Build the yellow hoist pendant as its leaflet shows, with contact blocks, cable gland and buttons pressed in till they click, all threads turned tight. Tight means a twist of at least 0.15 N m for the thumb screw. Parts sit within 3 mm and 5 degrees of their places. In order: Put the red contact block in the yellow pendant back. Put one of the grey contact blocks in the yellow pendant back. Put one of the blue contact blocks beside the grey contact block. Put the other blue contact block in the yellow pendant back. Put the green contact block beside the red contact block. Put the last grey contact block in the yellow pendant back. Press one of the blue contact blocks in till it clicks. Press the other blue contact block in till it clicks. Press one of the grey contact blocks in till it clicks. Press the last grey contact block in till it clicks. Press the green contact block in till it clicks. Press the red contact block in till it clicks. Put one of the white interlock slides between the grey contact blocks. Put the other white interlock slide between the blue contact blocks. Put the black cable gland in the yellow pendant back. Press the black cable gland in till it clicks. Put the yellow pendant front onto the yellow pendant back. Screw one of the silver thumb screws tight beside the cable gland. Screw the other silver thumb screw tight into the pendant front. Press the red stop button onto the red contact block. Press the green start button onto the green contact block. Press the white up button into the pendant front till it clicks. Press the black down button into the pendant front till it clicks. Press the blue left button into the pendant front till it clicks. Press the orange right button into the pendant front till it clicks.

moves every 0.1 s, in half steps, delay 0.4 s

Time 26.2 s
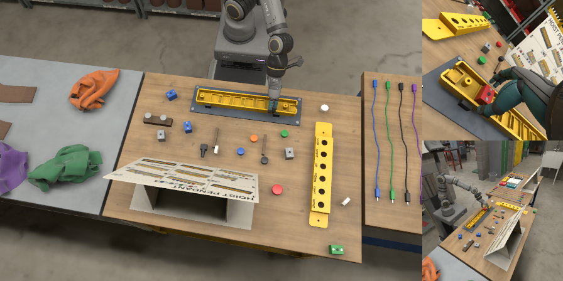C567 R541749388500600500479500402055t513505604i520573606m505573605e521671483

R341496458500486500500
R341498458498486501500
R341500458498486501500
R343500455498486501500
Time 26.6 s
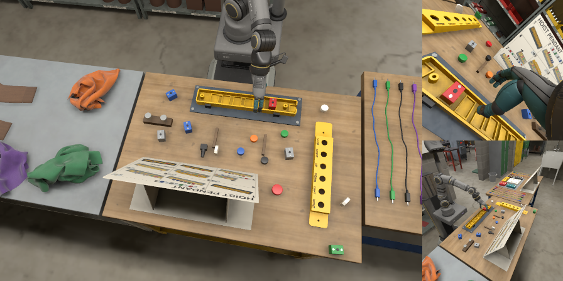C567 R524741384501600500484500401055t513505604i520573606m505573605e517671484

R343500455498486501500
R343500457498484501500
R341500458498484501500
R341502458498486501500
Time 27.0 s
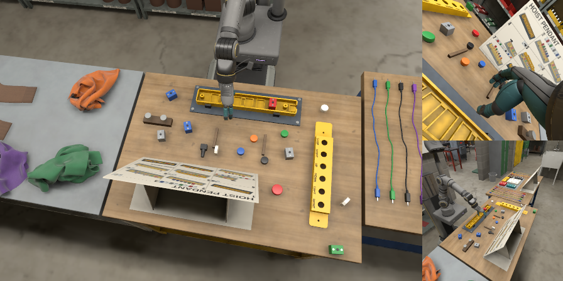C567 R498741377501600500491501400055t513505604i520573606m505573605e516673476

R341506458498486501500
R351518461498488501500
R365532464498488501500
R395548473498492501500
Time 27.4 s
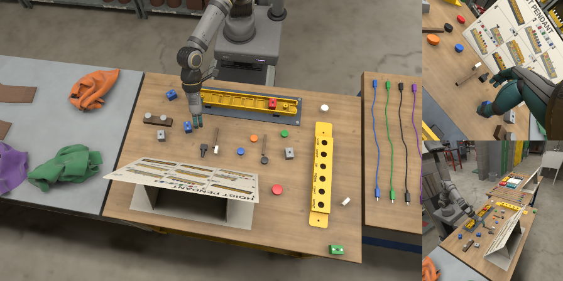C567 R471741369500600500500500400055t513505604i520573606m505573605e509680460

R435556484498494501500
R470548492
R490528497
hold
